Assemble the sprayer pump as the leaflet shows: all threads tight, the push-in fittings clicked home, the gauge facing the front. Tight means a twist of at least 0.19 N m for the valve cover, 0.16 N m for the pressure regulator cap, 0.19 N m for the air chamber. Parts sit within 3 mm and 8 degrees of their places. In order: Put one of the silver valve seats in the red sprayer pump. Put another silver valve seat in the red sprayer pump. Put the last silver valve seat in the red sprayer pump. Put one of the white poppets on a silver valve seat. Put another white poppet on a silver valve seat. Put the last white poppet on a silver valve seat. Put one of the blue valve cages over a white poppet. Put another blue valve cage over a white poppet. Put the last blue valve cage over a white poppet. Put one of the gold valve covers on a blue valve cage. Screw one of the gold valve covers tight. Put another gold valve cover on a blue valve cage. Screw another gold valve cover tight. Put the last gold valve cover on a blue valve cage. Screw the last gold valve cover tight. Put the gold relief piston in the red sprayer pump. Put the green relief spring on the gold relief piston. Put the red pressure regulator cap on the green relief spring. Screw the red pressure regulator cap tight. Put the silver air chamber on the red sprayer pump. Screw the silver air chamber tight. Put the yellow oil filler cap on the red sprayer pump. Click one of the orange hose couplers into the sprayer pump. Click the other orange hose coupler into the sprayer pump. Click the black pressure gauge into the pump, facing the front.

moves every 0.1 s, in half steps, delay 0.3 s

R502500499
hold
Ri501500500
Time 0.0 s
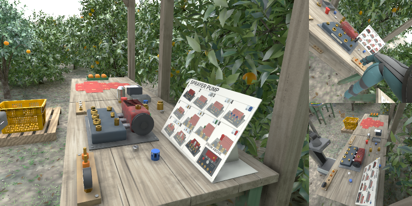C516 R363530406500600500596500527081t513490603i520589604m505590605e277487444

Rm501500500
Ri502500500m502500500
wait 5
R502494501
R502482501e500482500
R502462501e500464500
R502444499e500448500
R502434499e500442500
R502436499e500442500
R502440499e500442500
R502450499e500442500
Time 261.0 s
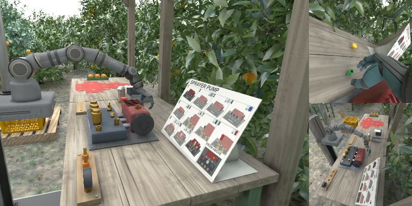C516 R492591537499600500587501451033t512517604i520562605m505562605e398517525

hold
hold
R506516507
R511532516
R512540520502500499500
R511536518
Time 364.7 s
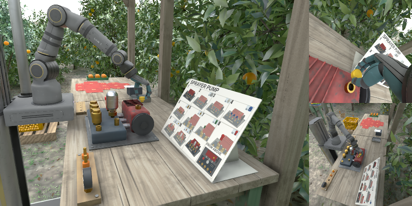C516 R484563493500600500600500501022t512520604i521554606m506555605e393472494

hold
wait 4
R502500499t503519495i497487496m499493498
hold
hold
R502504501504500501500t504528490i497482493m500489496
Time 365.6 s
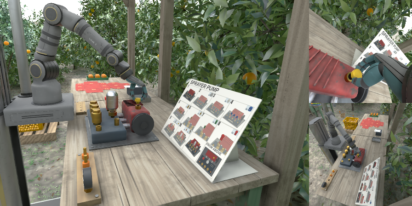C516 R482564491500600500600500501022t512520604i521554606m506555605e392472493

R504508501508500500500t505534486i497479491m500487494
R504512501t505535485i497478491m500485494
R502514499
R500520500
R500528500
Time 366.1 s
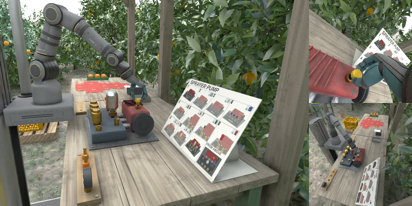C516 R482564491499600502600500501022t513520604i519554606m505555605e393473492

R500532500
R500532500t500536485i502477491m500488495
R500528500
R500528500t498536485
R501530502
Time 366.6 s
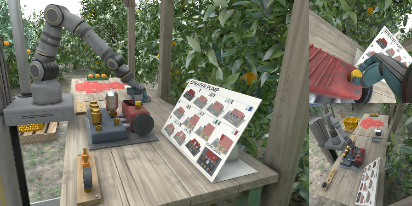C516 R483569491500600504600500501022t517520605i514554606m505553605e395474490

R501532502t500536484i500479492m500486493
R499532502
hold
R501528502
Ri493484493m500487495
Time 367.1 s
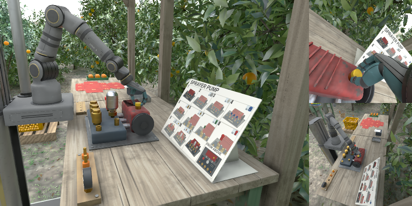C516 R483570491501600504600499501021t516520605i521553606m505553604e396474489

hold
hold
R499512502
R499500502
R499494502
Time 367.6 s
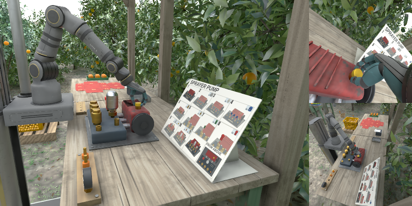C516 R483571491501600504600499501020t516519604i524551605m506553603e397475489

R501492502
R501492502
hold
hold
Rt503535485i493483493m499484493
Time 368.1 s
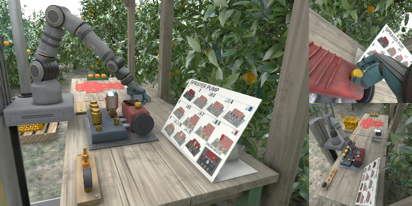C516 R482570491500600504600500501020t515520604i524551605m506554604e396474490

hold
hold
R500498500t502519495i498490497m499491497
R499500498t501500500i503499500m499500500
Rt501499500i502501500m500501500
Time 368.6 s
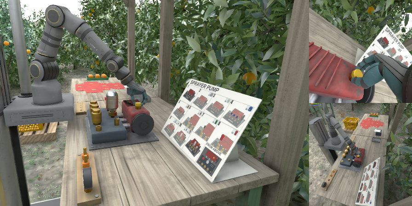C516 R483570491500600504600500501021t514520604i520552606m506555604e395474490

Rt500499500i502501500m501502500
R500502500t500499499i500502499m501502500
R500498500t500498499i500502499m500502500
R501480496t499494499i500512499m500509500
R504462491500498500500t499492500i499513500m499512500
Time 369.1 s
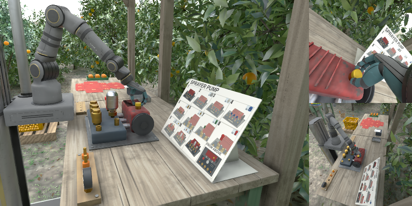C516 R483570491500600504600500501026t515517605i523554606m506557605e395474490

R505460474498488501500t499495500i498511500m500509500
R508468460498478501500t499498500m500503500
R507480465500478500500t499501500i498501500
R504490478
hold
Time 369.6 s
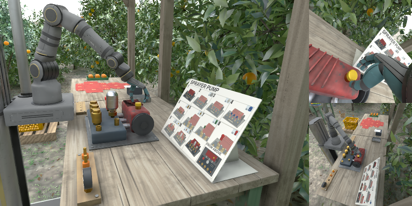C516 R483564487499600503600501508044t514510604i521567605m506567605e393473488

R501498498
hold
hold
hold
B496496500
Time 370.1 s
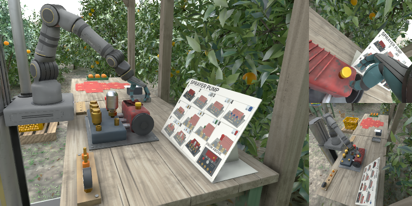C516 R483563485499600503599500512043t513511604i520567605m506567605e393474485

B489490500
B481482500
R498498494 B474475500
B468468500
B463463501
B458459501
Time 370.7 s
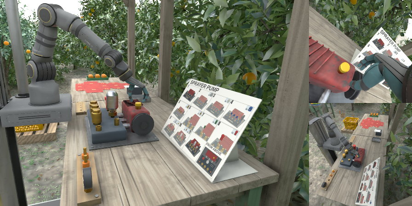C516 R480563478499600503599500512043t513511604i520567605m506567605e389474476

B455456500
B453454500
B452453500
B452453500
B454455501
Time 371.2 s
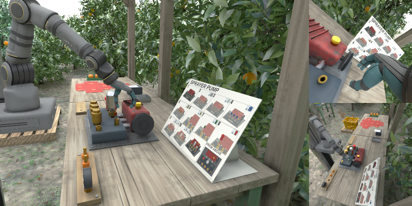C516 R467563450499600503599500512043t513511604i520567605m506567605e375474447

B457458501
B461462500
B466467500
B473473500
B480480500
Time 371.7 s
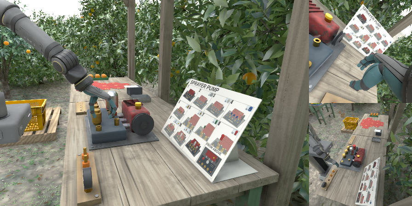C516 R453563419499600503599500513043t513511604i520567605m506567605e361474417

B487487500
B494494500
hold
hold
hold
